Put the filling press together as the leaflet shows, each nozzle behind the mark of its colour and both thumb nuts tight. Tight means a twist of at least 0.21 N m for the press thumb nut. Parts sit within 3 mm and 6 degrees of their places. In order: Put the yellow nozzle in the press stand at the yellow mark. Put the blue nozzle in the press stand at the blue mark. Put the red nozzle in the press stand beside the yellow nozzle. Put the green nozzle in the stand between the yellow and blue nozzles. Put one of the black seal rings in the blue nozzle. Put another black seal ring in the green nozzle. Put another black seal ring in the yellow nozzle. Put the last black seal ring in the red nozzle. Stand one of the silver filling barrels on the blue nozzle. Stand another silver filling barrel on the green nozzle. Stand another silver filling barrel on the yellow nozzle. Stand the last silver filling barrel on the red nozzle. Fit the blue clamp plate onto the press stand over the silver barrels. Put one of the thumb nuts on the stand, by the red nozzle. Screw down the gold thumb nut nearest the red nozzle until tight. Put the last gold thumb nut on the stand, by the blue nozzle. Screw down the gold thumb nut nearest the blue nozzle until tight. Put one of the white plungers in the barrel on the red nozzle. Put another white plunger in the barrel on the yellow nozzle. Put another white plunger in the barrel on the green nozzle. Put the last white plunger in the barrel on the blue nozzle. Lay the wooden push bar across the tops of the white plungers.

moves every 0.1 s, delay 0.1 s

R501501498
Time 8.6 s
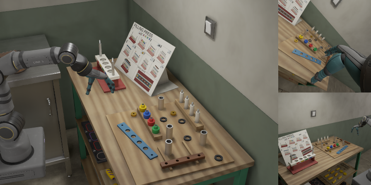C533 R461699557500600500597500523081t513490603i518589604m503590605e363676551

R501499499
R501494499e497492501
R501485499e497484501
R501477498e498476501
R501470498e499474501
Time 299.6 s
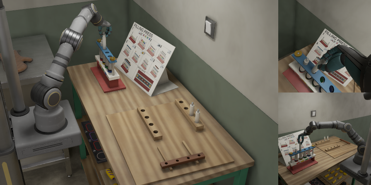C533 R451707716485597521585501552013t513526605i518552606m504551605e426668609

R499505497
R499506498
R499506498
R499505497
R499503497
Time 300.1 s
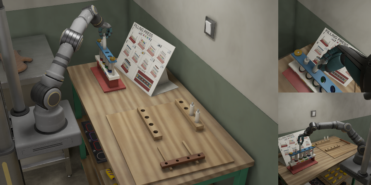C533 R452709716485597521585501552013t513526605i518552606m504551605e426668610

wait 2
R499500497
hold
R499503497
R499508497
R499514497
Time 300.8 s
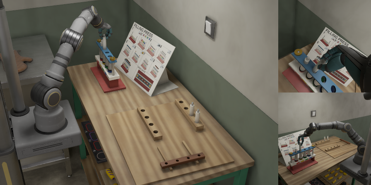C533 R451710716485597521585501552013t513526605i518552606m504551605e427668609

R499518497
R499522497
R499525497
R499522497
R499517498
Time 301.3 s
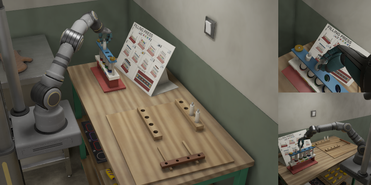C533 R451719716485597521585501552013t513526605i518552606m504551605e427668609

R499512498
R499509497
R499506497
hold
hold
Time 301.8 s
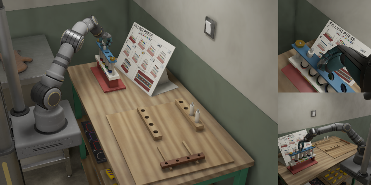C533 R451724716485597521585501552013t513526605i518552606m504551605e427669610

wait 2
Rt501511497i499492498
Rt500504499i500497499m500499499
Rt500499500i500501500m500501500
Rt500499500i500501500m500502500
Rt500498500i500502500m500502500
Rt500498500i500502500m500503500
Rt500495499i500506499m500505500
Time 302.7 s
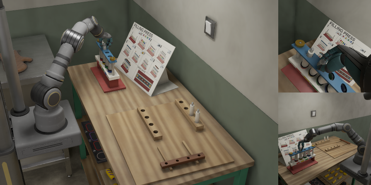C533 R451724716485597521585501552018t513523605i518554606m504553605e427669610

Rt500492499i500509499m500510500
Rm500508500
Rt500496500m500505500
Ri499501500
hold
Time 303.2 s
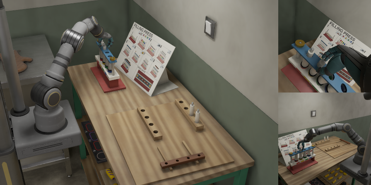C533 R451724716485597521585501552035t512515605i518563605m504563605e427669610

R500498498
R500490498
R500480496
R506471491500501500500
R514469482500503500500
R527479470500505500500
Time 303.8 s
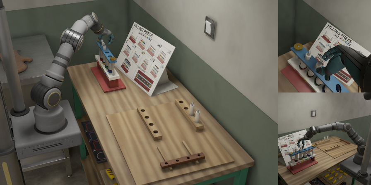C533 R453715714486597522586501551035t513515605i517563605m504563605e427667608

R539492459500507500500
R546503452500508500500e511489475
R549508449500509500500e510491475
R549509448500509500500e509493477
R549510448500509500500
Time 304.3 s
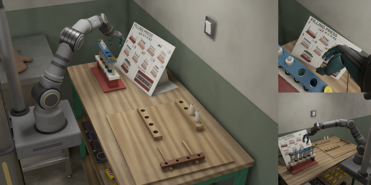C533 R472715696488597523591501541035t513515605i517563605m504563605e430660595

R549510448500509500500
R550510448500508499500
R550509448500509499500
R549509449499509500500
R549509449499509500500
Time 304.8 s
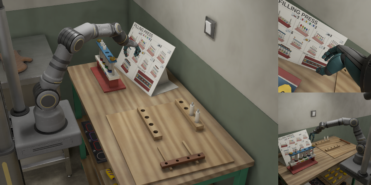C533 R494719675492597525596500529035t513515605i517563605m504563605e431658586

R549510449500508500500
R549510449500508500500
R549510449500509500500
R549509449500509500500e520511490
R549509449500509499500e521512489
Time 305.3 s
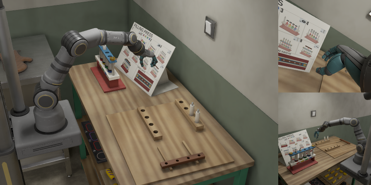C533 R515723654495597525599501516035t513515605i517563605m504563605e437660580

R549509449500509499500
R549510448500509499500
R549510449500509500500
R549510449500509500500
R549510449500509500500
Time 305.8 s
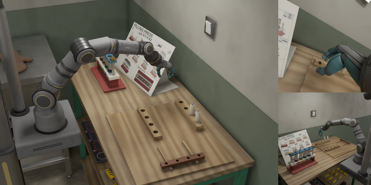C533 R537727633498597526600501503035t513515605i517563605m504563605e446666574

R549510449500509499500
R549512449501509499500
R548515451501509499500
R544523455500508499500
R537531461500508499500
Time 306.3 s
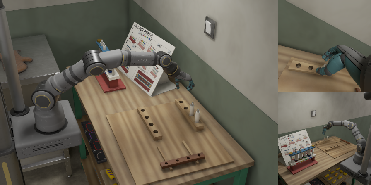C533 R558733612502597526600501491035t513515605i517563605m504563605e457680571

R525536473
R514535484500504499500
R506525492
hold
hold
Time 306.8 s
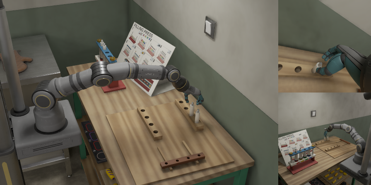C533 R565745606504597526599500485035t513515605i517563605m504563605e462689571

hold
R499500499
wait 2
R499506499
R498511499
R498515499
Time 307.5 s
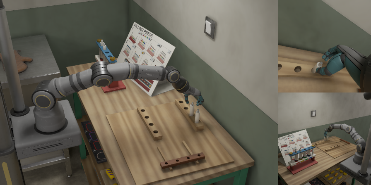C533 R565746606504597526599500485035t513515605i517563605m504563605e462689571

R499515499
R499511499
hold
hold
hold
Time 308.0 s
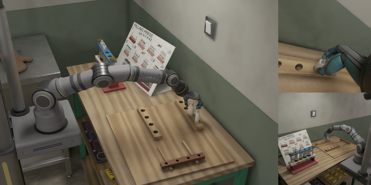C533 R565751606504597526599500485035t513515605i517563605m504563605e462690571

hold
Rt500506500i500496500m500495500
hold
Rt500506500i500495500m500495500
Rt500505500i500495500m500495500
Rt500505500i500496500m500495500
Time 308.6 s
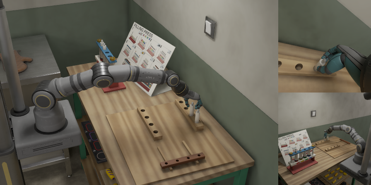C533 R565751606504597526599500485022t513522605i517557605m504557605e462690571

Rt500505500i500495500m500495500
Rt500505500i500495500m500495500
Rt500500499i500499500m500495500
Ri500501500m500495500
Rt500506498i500497499m500499499
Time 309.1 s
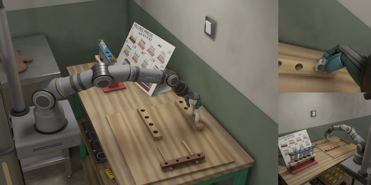C533 R565751606504597526599500485016t513524605i517554605m503551606e462690571

Rt501512498i500494499
Rt501510498i500495499
R499496499i500495499m500498499
R500489499t500508498i500493498m500497499
R499480499
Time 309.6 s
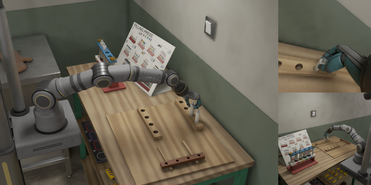C533 R565750606504597526599500485014t513527604i518554606m503552605e462690571

R499472499
R492467505500499500500t501509498e493485502
R480464515500498500500e487473503
R467466527500497500500m500497499e479463505
R457471536500497500500t501510497e474459510
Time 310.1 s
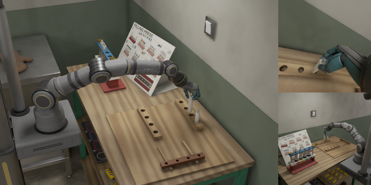C533 R560736611504597526599499487014t512526605i518553606m503552605e458681571

R452476541500497501500t502511497i499492498
R450479542500497501500i499492497m500496498
R449480543500497501500
R449480543500496500500
R450479543501496500500m501497499
